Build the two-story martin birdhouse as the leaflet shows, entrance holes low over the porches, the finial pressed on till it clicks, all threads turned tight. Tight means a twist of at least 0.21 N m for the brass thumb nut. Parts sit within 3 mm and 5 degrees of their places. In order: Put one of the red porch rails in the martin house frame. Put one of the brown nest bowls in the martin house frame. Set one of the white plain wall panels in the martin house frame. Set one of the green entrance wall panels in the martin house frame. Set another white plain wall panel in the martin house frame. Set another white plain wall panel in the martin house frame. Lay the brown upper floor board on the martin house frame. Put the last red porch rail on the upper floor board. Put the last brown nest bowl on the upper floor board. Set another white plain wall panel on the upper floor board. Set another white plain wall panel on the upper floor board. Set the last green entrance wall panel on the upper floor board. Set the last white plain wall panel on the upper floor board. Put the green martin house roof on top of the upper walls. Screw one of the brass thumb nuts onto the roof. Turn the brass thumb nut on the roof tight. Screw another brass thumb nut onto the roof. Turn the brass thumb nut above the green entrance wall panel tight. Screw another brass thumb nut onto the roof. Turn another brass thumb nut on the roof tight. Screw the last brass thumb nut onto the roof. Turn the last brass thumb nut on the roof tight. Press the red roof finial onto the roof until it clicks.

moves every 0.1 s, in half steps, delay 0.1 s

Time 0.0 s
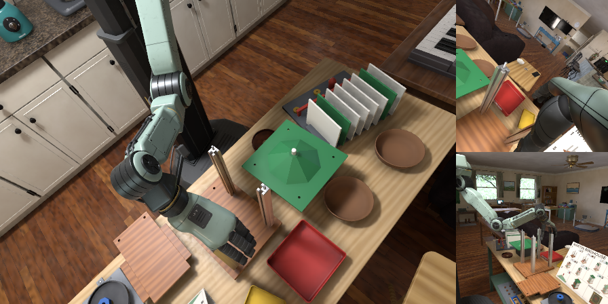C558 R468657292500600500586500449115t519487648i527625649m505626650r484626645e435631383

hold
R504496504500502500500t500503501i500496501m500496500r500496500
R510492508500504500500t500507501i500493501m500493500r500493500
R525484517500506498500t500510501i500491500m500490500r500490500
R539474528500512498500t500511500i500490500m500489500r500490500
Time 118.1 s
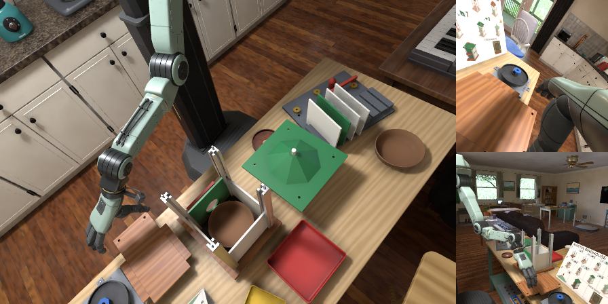C558 R379701308503600495428499431115t520469637i527643637m505644638r484645633e427641415

hold
R500500500
hold
hold
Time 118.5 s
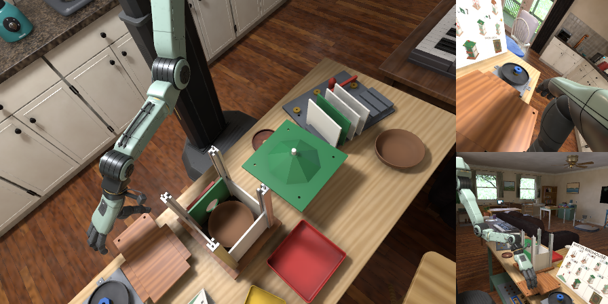C558 R380701308503600495428499431115t520469637i527643637m505644638r484645633e427643416

hold
R500504502500502500500
R500506502
hold
R500502500
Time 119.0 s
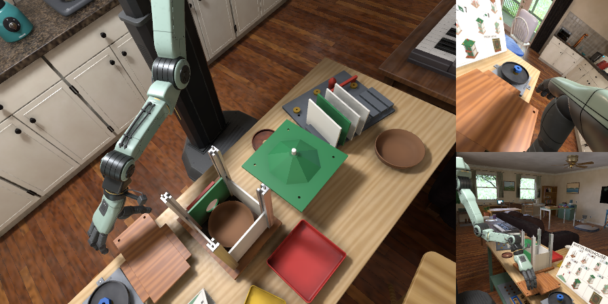C558 R379702308503600495427499432115t520469637i527643637m505644638r484645633e427643416

hold
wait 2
R502508500
R502520500
R502536500
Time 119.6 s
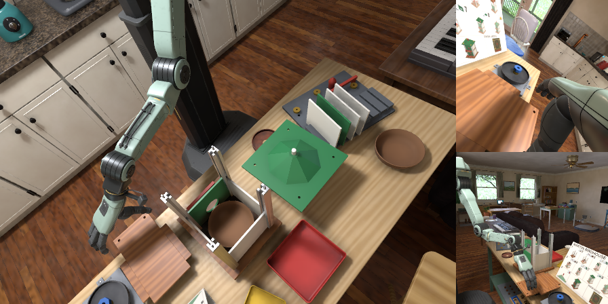C558 R380704308503600495427499432115t520469637i527643637m505644638r484645633e427643415

R500546500500500498500
R500546500
R500540500
R502536500
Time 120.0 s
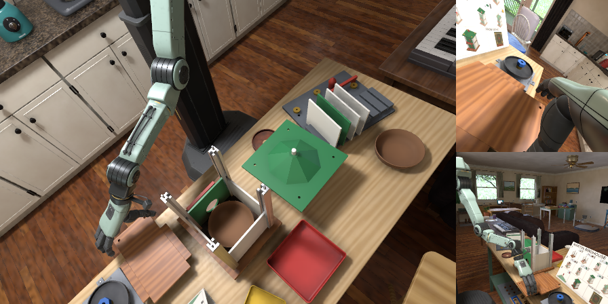C558 R380713308504600496427500431115t520469637i527643637m505644638r484645633e426642414

R502534500
R500528500
R500520502
R500512502
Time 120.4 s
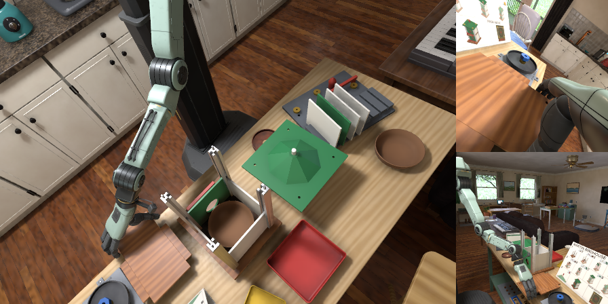C558 R380720308504600496427500431115t520469637i527643637m505644638r484645633e426641412

hold
R500500500
hold
Ri500499501m500498501r499499501
Ri500495504m500494504r499495504
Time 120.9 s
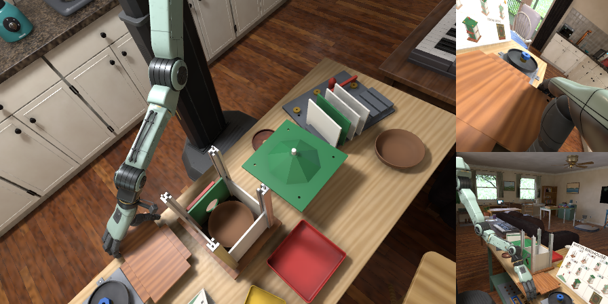C558 R380721308504600496427500431115t520469637i527643637m505644638r484645633e426641412

Ri500492506m500491506r500492506
Ri500489507m500489507r500490507
Ri500500499m500489507r500489507
Rt500506503i500494502m500499500r500495504
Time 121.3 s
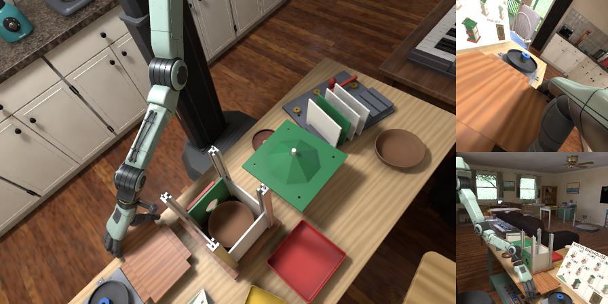C558 R380721308503600495427499432115t520468637i527639641m505632646r484635641e426641412

Rt500507503r500499500
Rt499508504i500493504m500503498r501497501
Rt498505502i500492504m500500499r501495501
Ri500490504m500499500r501496501
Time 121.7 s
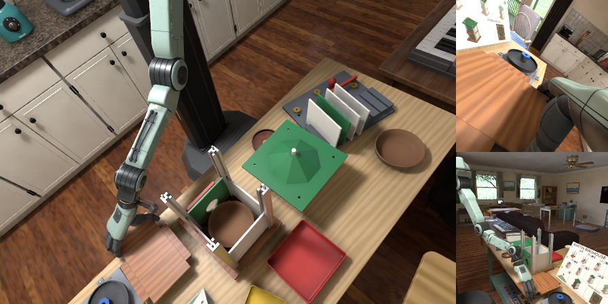C558 R380721308503600495427499431115t520475640i527639641m505634645r484635641e426641413

Rt498503501i500489505
hold
Rt498504502i500488505m500499501
hold
Rt499506502i499486505m500498500
hold
Rt499509503m500498500r500496501
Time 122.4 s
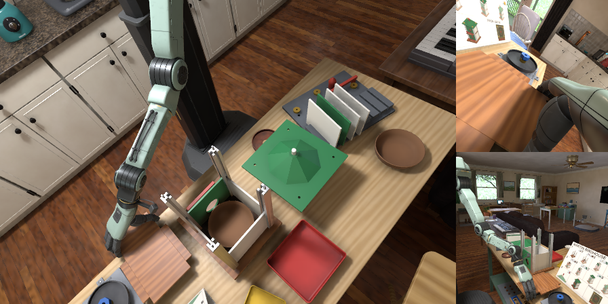C558 R380721308503600495427499432115t520475640i527638641m505632645r484635640e426641413

Ri500486506
hold
Rt499510503i500485506m500498501
hold
Rt498512504i499482506m500497501
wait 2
R500502500500500498500t499514504i500482506m500496500
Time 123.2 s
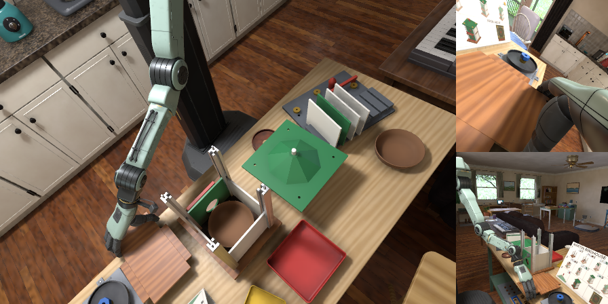C558 R380721308503600495427499432115t519476641i527637642m505631645r484634640e426641413

R500500502498500496500
R498496502494500494500t499515505i500481507m500496501r501495502
R498490502492500492500t498516505m500495501
R498488502490500492500
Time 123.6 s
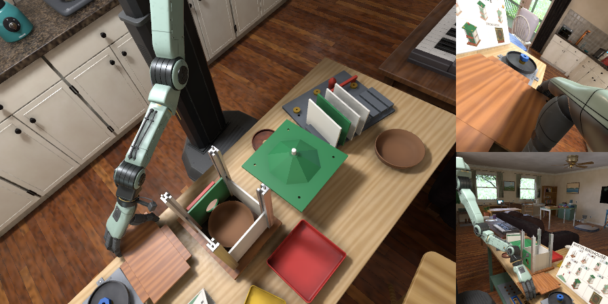C558 R380720308506599491427498432115t520476641i528637642m505631645r484634640e426642415

R498486502488500495500t498518505i499480506r500494502
R500476502492500496500
R504466502496500496500t498519505i499479506m501494501
R508450502t498520506
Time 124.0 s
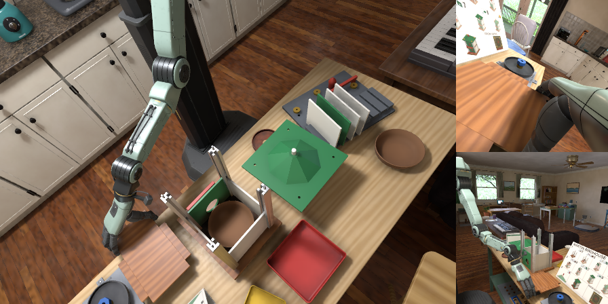C558 R380715309510598484427496432115t520476641i528636643m505630645r484634640e426645420

R510436504
R512422505500502498500t498522506i499478506m501493501
R514414507500504498500
R514408505500506498500t499524506r500493502
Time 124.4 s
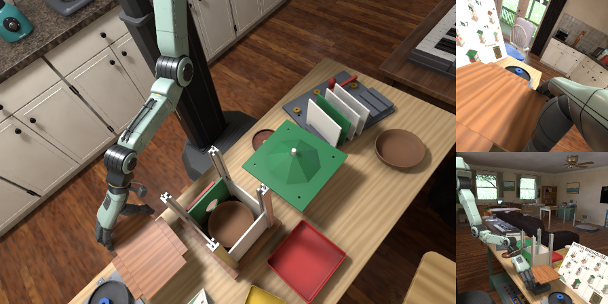C558 R382701310510598484426497433115t519476641i528635643m505630646r484634640e428646422

R514408505500506498500
R512406505502506496500t499525507i499477507m501492502
R510406504502508496500t499526507i499476507m501491502r499494502
R510406502500508496500
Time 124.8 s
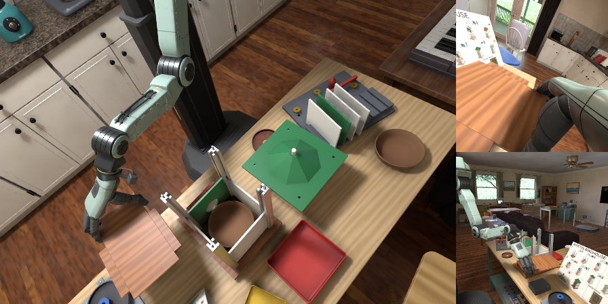C558 R385678311511598483422498437115t520476641i528636643m505630646r484634640e429646421

R512406501500508494500t498528507i499475507
R514406503502508494500
R518408503500508494500
R528410505500506496500
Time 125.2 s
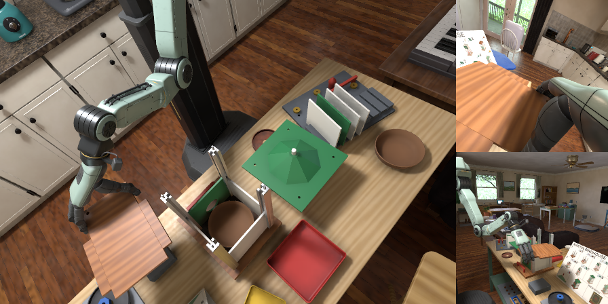C558 R389658312513597482418500443115t520476641i528636643m505630646r484634640e429643415

R536414508500504496500
R551422512
R563434513500498500500
R573448519500492502500t498527507i499474507m502490502r500493503
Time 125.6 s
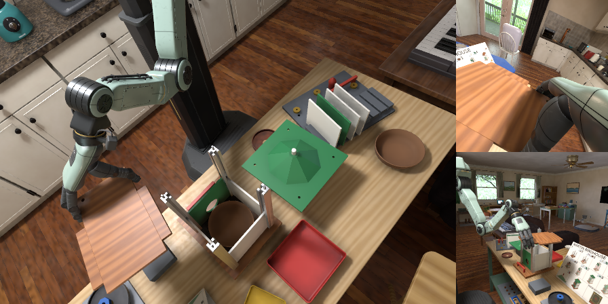C558 R397643314514597481417501444115t520476641i528636643m505630646r484634640e430641411

R583464522498490502500
R587478528498488504500
R588486532498486504500
R586494536498486502500t497526506r499492503
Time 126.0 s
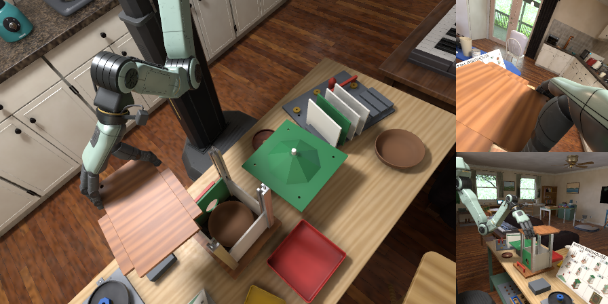C558 R418636320512597481423497437115t520476641i528635643m505629646r484634640e439644414

R584504538500486502500
R578514539502488502500
R570520539502490502500
R556522534504492500500
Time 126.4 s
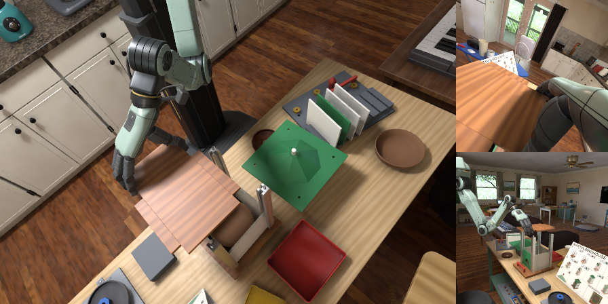C558 R434639329511598482429495430115t520476641i528635643m505630646r484634641e446648422

R541520526m502490501r500491503
R527514517502498500500
R514508509502498500500
R506504504
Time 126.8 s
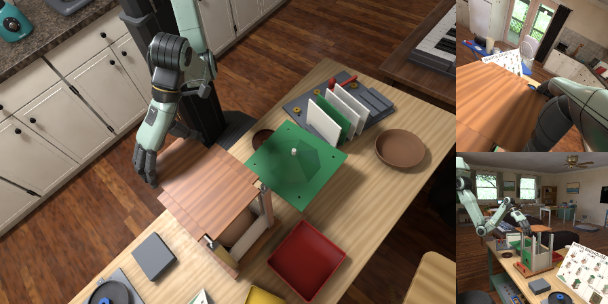C558 R441642333510598484430496429115t520476641i528635643m505629646r484634641e449650426

hold
hold
hold
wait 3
R500506502498500498500
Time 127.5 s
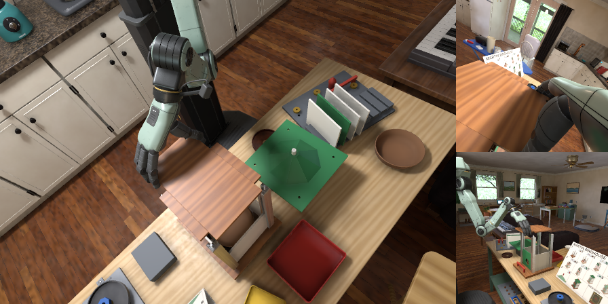C558 R441642333511598485430496428115t520476641i528635643m505629646r484634641e449650426

R500512500
R500516500500498498500
R500518500500498498500
R500518500498500498500
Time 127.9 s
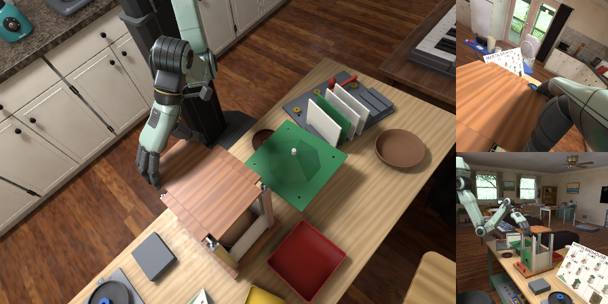C558 R441645333512598484431497428115t520476641i528635643m505629646r484634641e449651428

R500518500498500498500i498474507m502489502r500490504
R500514500
R500512500
R500512500r500489504
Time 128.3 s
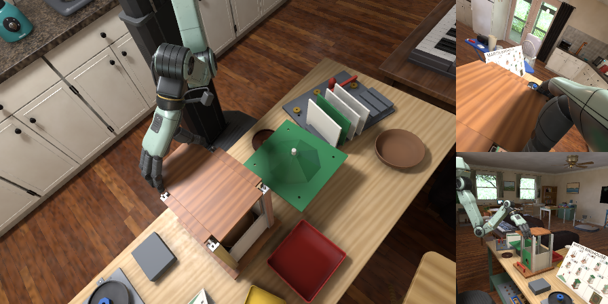C558 R441649333512598484431497428115t520476641i527635643m505629646r484633641e448652431

R500512502
R500510502
R500510500
R500510500
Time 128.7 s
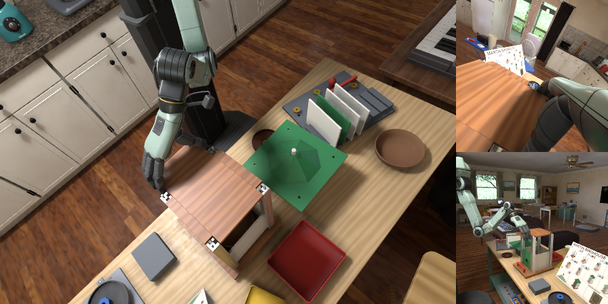C558 R441652333512598484431497428115t520476641i527635643m505629646r484633641e448653433

R500508500r500488504
hold
hold
hold
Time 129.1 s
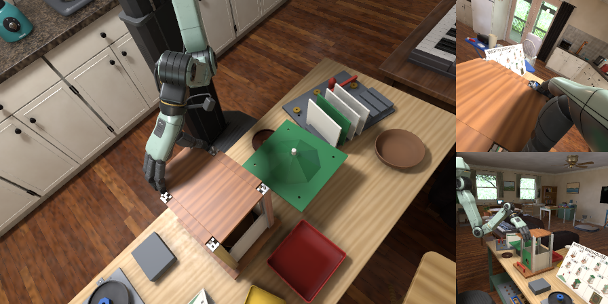C558 R441653333513598484431497428115t520476641i527635643m505629647r484633641e448653434

hold
hold
hold
Rt495526507i499474507
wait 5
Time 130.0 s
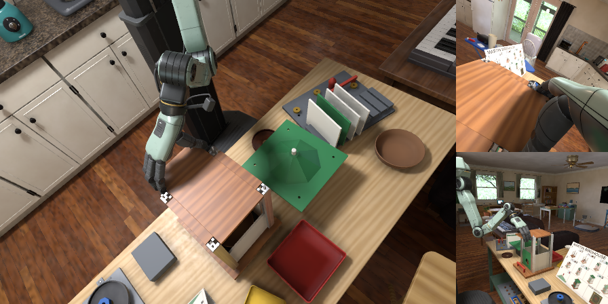C558 R441653333513598484431497428115t520475641i527635643m505629647r484633642e448653434

R500494502
R500488502
R502486500
R502484500
R500484502
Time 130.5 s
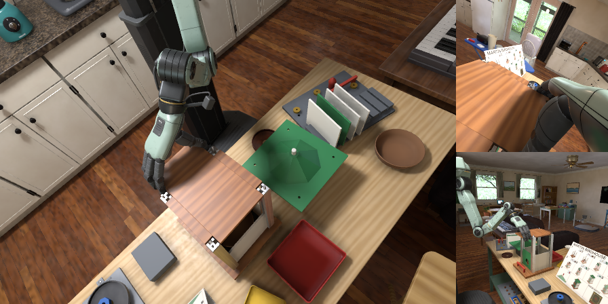C558 R441651333512598484431497428115t520475641i527635643m505629647r484633642e448652432

R500484502
R500484500
R500484500
R500486500
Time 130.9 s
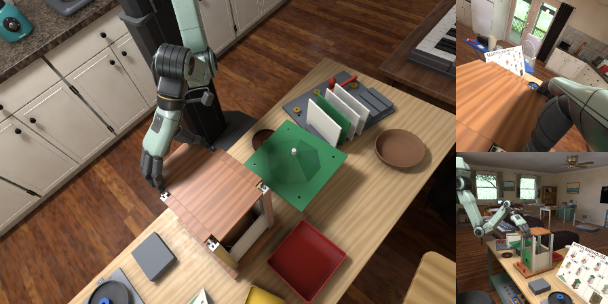C558 R441648333512598484431497428115t520475641i527635643m505629647r484633642e448652431

R500488500
R500492500
hold
hold
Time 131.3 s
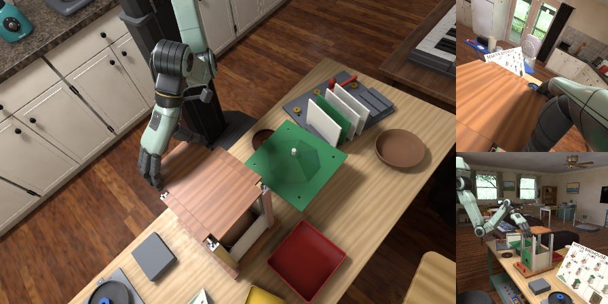C558 R441646333512598484431497428115t520475641i527635643m505629647r484633642e448651429

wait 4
R498504500
R498510500500500500500
R498514500
R500514500500500500500
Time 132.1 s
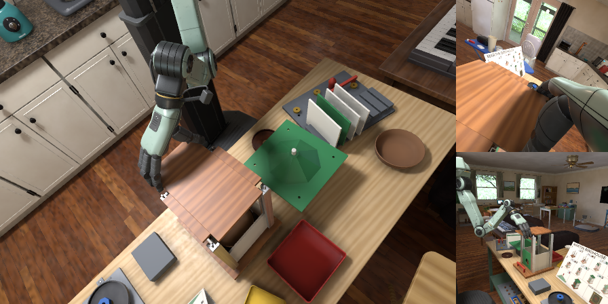C558 R441648333512598484431497428115t520475641i527635643m505629647r484633642e448652430

R500512500
R500512502500500500500
R500512502
R500512500
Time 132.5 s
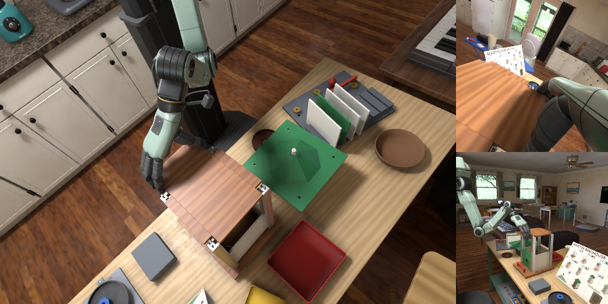C558 R441651333512598485431497428115t520475641i527635643m505629647r484633642e448652432

R500510500
R500508500
hold
hold
